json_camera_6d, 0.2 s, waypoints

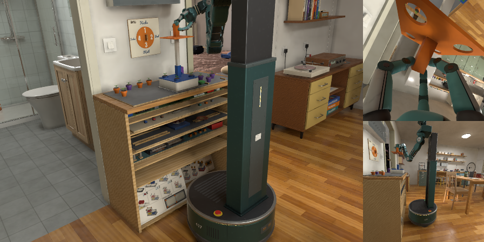R -21 -556 1717, -61 69 -39, 68 21 -70, 27, tips 0 -30 152, 16 9 155, -15 9 155. Base. Camera 1307, -4 -93 -37
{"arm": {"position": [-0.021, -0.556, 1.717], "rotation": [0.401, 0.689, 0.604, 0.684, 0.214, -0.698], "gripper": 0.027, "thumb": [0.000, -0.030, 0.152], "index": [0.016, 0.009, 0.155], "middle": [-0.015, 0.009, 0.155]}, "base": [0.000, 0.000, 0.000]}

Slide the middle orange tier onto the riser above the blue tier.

{"arm": {"position": [-0.020, -0.550, 1.718], "rotation": [0.398, 0.692, 0.603, 0.680, 0.220, -0.700], "gripper": 0.013, "thumb": [0.000, -0.017, 0.148], "index": [0.009, 0.005, 0.152], "middle": [-0.010, 0.006, 0.153]}, "base": [0.000, 0.000, 0.000]}
